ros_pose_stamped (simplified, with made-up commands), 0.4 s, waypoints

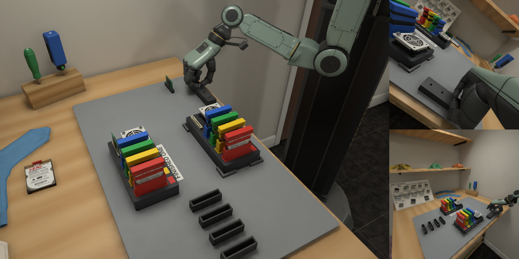R 308 -358 34, 5 -2 -100, 92 -39 5, 0, tips 22 42 129, 25 66 131, 8 52 89, -13 49 79. Base. Camera 1049 238 649, -58 -48 -65, -64 77 0
pose: {position: {x: 0.3079, y: -0.3579, z: 0.0342}, orientation: {x: 0.833, y: 0.553, z: 0.013, w: 0.024}}
gripper: {position: 0.0000}
thumb: {thumb_x: 0.0218, thumb_y: 0.0419, thumb_z: 0.1288}
index: {index_x: 0.0246, index_y: 0.0663, index_z: 0.1309}
middle: {middle_x: 0.0081, middle_y: 0.0521, middle_z: 0.0891}
ring: {ring_x: -0.0132, ring_y: 0.0487, ring_z: 0.0792}
base: {forward: 0.0000, left: 0.0000, turn_left: 0.000}

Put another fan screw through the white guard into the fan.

pose: {position: {x: 0.3078, y: -0.3581, z: 0.0392}, orientation: {x: 0.833, y: 0.553, z: 0.013, w: 0.024}}
thumb: {thumb_x: 0.0228, thumb_y: 0.0437, thumb_z: 0.1272}
index: {index_x: 0.0257, index_y: 0.0645, index_z: 0.1294}
middle: {middle_x: 0.0082, middle_y: 0.0522, middle_z: 0.0837}
ring: {ring_x: -0.0132, ring_y: 0.0487, ring_z: 0.0752}
base: {forward: 0.0002, left: 0.0000, turn_left: 0.000}
